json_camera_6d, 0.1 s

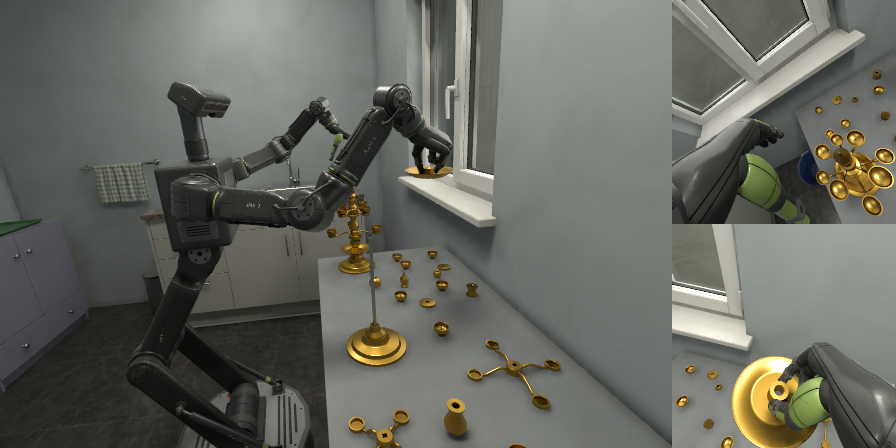R 238 -140 837, 8 71 70, 100 -6 -5, 11, tips 17 28 124, 17 63 125, 6 45 62, -10 43 56, -22 41 51. L 39 -268 1333, -1 97 24, -98 4 -18, 96, tips 15 12 123, 21 -106 124, 4 -106 125, -13 -107 122, -28 -104 102. Base. Camera 572, -8 -96 -28
{"right": {"position": [0.238, -0.140, 0.837], "rotation": [-0.006, -0.698, 0.716, 0.997, -0.060, -0.050], "gripper": 0.011, "thumb": [0.017, 0.028, 0.124], "index": [0.017, 0.063, 0.125], "middle": [0.006, 0.045, 0.062], "ring": [-0.010, 0.043, 0.056], "little": [-0.022, 0.041, 0.051]}, "left": {"position": [0.039, -0.268, 1.333], "rotation": [0.188, 0.238, -0.953, -0.982, 0.037, -0.185], "gripper": 0.096, "thumb": [0.015, 0.012, 0.123], "index": [0.021, -0.106, 0.124], "middle": [0.004, -0.106, 0.125], "ring": [-0.013, -0.107, 0.122], "little": [-0.028, -0.104, 0.102]}, "base": [0.000, 0.000, 0.000]}

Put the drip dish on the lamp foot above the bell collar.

{"right": {"position": [0.238, -0.141, 0.837], "rotation": [-0.006, -0.696, 0.718, 0.997, -0.061, -0.050], "gripper": 0.000, "thumb": [0.020, 0.056, 0.114], "index": [0.020, 0.035, 0.113], "middle": [0.006, 0.045, 0.062], "ring": [-0.010, 0.043, 0.056], "little": [-0.021, 0.041, 0.051]}, "left": {"position": [0.039, -0.268, 1.333], "rotation": [0.188, 0.237, -0.953, -0.982, 0.038, -0.185], "gripper": 0.096, "thumb": [0.015, 0.012, 0.123], "index": [0.021, -0.106, 0.124], "middle": [0.004, -0.106, 0.125], "ring": [-0.013, -0.107, 0.122], "little": [-0.028, -0.104, 0.102]}, "base": [-0.010, -0.009, -0.073]}
